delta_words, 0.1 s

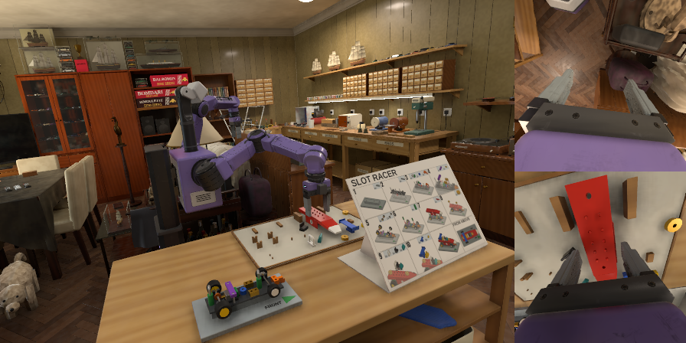R 195 429 1013, 0 100 0, 93 0 37, 72. L -156 205 1832, 0 100 0, -40 0 92, 94. Base. Camera 492, -2 24 97, 100 9 0

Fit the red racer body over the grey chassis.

R down 20 L right 0 B500500500
